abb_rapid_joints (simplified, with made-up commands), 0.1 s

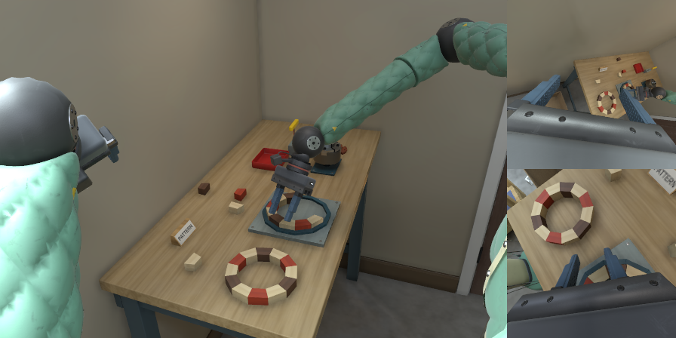R joints 85 65 -114 115 -84 34 -36, 657 -260 907, 14 56 -82, 97 -25 0, 46. L joints 38 42 -11 127 -113 90 32, 712 255 1270, 57 -49 -66, -39 -87 31, 110. Torso joints 788. Base. Camera 227 547 1539, 47 -75 -47, -86 -51 -5
T_ROB_R: MoveAbsJ [84.5,65.1,-113.6,115.4,-83.8,34.4,-36.3], v10, fine, tool0;
T_ROB_R: g_MoveTo 45.7;
T_ROB_L: MoveAbsJ [38.3,42.5,-11.3,127.2,-112.9,90.4,31.9], v10, fine, tool0;
T_ROB_L: g_MoveTo 110.0;
Set_torso [788.3];
Set_base [0.0,0.0,0.0];

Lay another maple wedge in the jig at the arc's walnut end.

T_ROB_R: MoveAbsJ [84.1,59.4,-111.6,111.9,-81.3,36.0,-38.0], v300, fine, tool0;
T_ROB_L: MoveAbsJ [38.3,42.5,-11.2,127.3,-112.8,90.5,32.0], v10, fine, tool0;
